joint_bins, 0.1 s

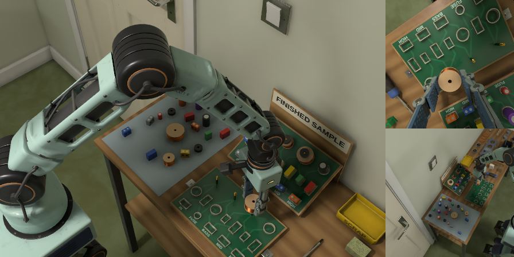R joints 35 42 6 101 -6 37 -9, 464 -255 88, 0 0 -100, 28 96 0, 43. Torso joints 391. Base. Camera -57 -614 1131, 42 48 -77, 74 -67 -1

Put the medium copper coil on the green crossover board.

128 128 128 128 128 128 128 62 128 128 128 128
